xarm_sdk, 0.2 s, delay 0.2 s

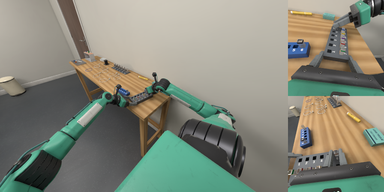R 540 -562 48, 78 -16 -61, -20 -98 0, 19. L 552 -405 20, -16 -84 -52, -98 19 0, 80. Camera 112 -66 504, 53 -57 -62, -73 -68 0
right.set_servo_cartesian([540.1, -562.1, 48.1, 179.6, -52.7, -11.1])
right.set_gripper_position(144)
left.set_servo_cartesian([551.5, -405.3, 19.6, 179.5, -58.4, -100.4])
left.set_gripper_position(615)

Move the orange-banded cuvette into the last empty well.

right.set_servo_cartesian([542.1, -562.7, 45.7, 179.4, -52.7, -10.9])
right.set_gripper_position(0)
left.set_servo_cartesian([551.8, -405.2, 18.2, 179.1, -58.5, -100.0])
left.set_gripper_position(539)
